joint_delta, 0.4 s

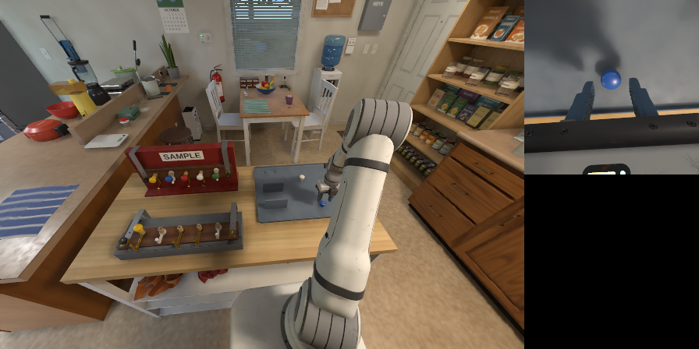R joints 27 36 109 0 35 -26, 514 -229 58, 0 0 -100, -1 -100 0, 45. Torso joints 554. Base. Camera 6 140 731, 73 -9 -68, -12 -99 0

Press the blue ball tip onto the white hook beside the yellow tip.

R499529501500470501500 B500500500
